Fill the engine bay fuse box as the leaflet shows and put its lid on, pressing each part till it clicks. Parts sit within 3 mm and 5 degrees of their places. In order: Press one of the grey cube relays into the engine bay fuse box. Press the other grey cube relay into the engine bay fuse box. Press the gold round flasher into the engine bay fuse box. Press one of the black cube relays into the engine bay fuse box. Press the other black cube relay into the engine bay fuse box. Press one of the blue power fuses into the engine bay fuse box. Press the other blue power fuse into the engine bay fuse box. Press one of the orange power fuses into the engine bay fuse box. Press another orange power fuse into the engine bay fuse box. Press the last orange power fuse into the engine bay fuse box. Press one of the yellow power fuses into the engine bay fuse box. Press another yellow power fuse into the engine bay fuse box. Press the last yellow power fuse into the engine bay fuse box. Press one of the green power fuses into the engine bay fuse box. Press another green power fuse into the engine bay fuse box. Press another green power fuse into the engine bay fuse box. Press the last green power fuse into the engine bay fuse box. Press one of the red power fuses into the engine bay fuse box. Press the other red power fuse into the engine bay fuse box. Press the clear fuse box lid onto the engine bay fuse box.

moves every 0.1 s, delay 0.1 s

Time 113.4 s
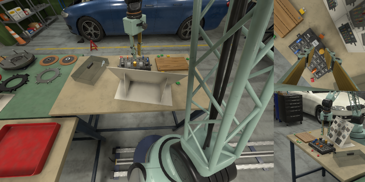C554 R503606412506600499425503434042e529453321

R517531479500518502500
R517537481501517502500
R514539483501515502500
R511536487501512502500
R507529492501509501500
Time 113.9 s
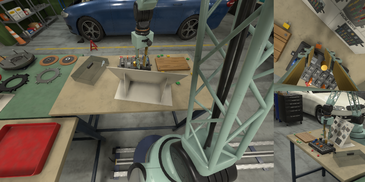C554 R512624402501600499409501459042e532455325

R504521495501506500500
R502512497500503500500
R501506499
hold
hold
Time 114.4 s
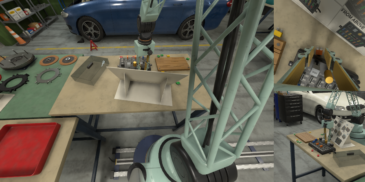C554 R513632400500600500406500467042e532457328

hold
R500506500
R500512500
R500514500
R500511500
R500508500
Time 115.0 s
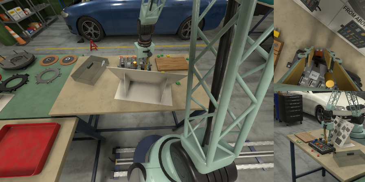C554 R513637400500600500406500466042e531459331

R500505500
hold
hold
R500500500500501500480
hold
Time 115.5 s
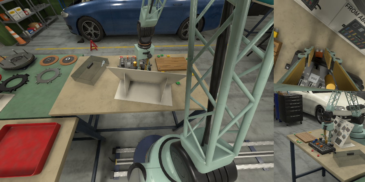C554 R513638400500600500406500467042e531459332

hold
hold
hold
hold
R500500500500499500492
R500498497500495500500
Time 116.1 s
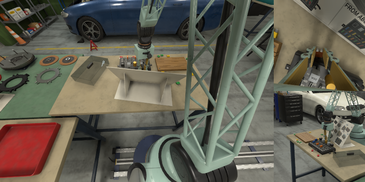C554 R513638400500600500406500467028e531459332

R500496494500491500500
R501496491501487500500
R502498489500484500500
R502499487500482500500
R501500488499482500500
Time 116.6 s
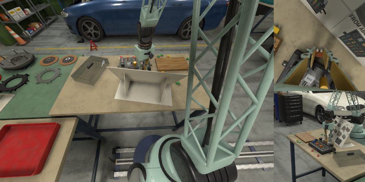C554 R514637396500600501415500447028e531457328

R501501488499483500500
R501502491499486500500
R501503493499490500500
R500504495499493500500
hold
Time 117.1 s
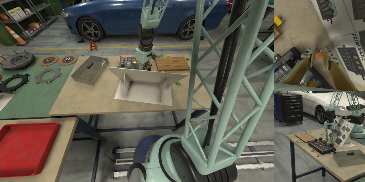C554 R514638391500600500431500427028e531456327

R500500499500499500500
hold
hold
R500500500501500500510
R500500500501500500509
R500500500500500500500
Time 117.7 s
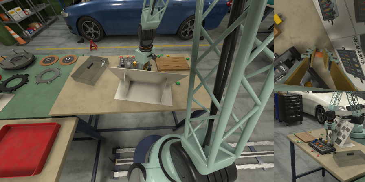C554 R514638391500600500433500426030e531456326

hold
R499495501499500499500
R498486502498500497500
R493482506496500495500
R487485511493500493500
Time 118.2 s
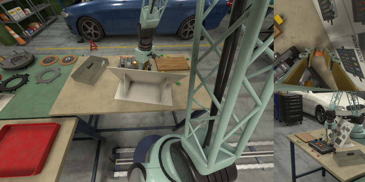C554 R514635391502600499433500426038e530455325

R486492513492500492505
R490499509494500493500
R495502505496500495500
hold
hold
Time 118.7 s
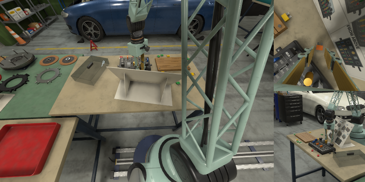C554 R509632396513598488433500426043e523460332

hold
hold
hold
hold
R500506500
R500512500
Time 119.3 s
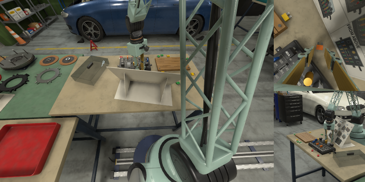C554 R509632396513598488433500426043e523461332

R500514500500499500500
R500511500
R499507500
R500505500
hold
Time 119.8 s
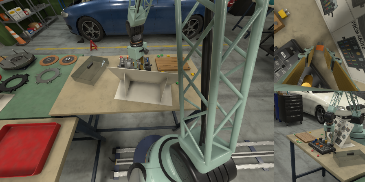C554 R509638396513598488433500425043e522463335

hold
hold
R500501500500500500490
R500501500500500500490
R500501500500500500490
hold
